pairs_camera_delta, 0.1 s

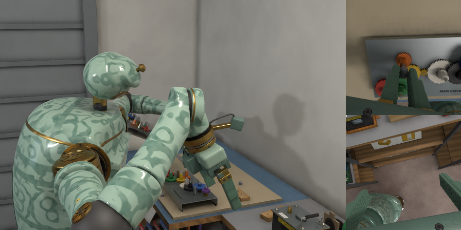R 104 163 857, 38 85 35, 34 22 -91, 110. L 53 192 1592, 0 97 24, 9 24 -97, 14. Base. Camera 680, 0 -97 -24

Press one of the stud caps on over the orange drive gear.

R: position x=+0 y=+0 z=+0 | L: position x=+0 y=+3 z=+1 rotation rx=-0.1 ry=-0.1 rz=-0.1 grip=-14 | base forward=+0 left=+0 turn_left=+0.0
